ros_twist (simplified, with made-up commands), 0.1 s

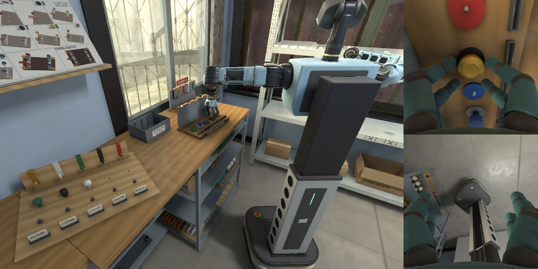R 347 -300 271, 0 0 -100, -68 -73 0, 112, tips 19 -66 131, 19 66 131, -19 66 131, -19 -66 131. L 446 480 54, 0 0 -100, -69 -73 0, 42, tips 19 29 132, 19 -29 131, -19 -25 130, -19 25 130. Base. Camera -832 570 676, 85 -2 -52, -2 -100 0

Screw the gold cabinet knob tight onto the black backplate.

right_twist: {linear: {x: 0.000, y: 0.000, z: 0.000}, angular: {x: 0.00, y: 0.00, z: 0.00}}
right_gripper: {position: 0.112}
right_thumb: {thumb_x: 0.000, thumb_y: 0.000, thumb_z: 0.000}
right_index: {index_x: 0.000, index_y: 0.000, index_z: 0.000}
right_middle: {middle_x: 0.000, middle_y: 0.000, middle_z: 0.000}
right_ring: {ring_x: 0.000, ring_y: 0.000, ring_z: 0.000}
left_twist: {linear: {x: -0.010, y: -0.033, z: 0.001}, angular: {x: 0.01, y: 0.00, z: 2.18}}
left_gripper: {position: 0.041}
left_thumb: {thumb_x: 0.000, thumb_y: 0.000, thumb_z: 0.000}
left_index: {index_x: 0.000, index_y: 0.000, index_z: 0.000}
left_middle: {middle_x: 0.000, middle_y: 0.000, middle_z: 0.000}
left_ring: {ring_x: 0.000, ring_y: 0.011, ring_z: 0.006}
cmd_vel: {linear: {x: 0.000, y: 0.000}, angular: {z: 0.00}}
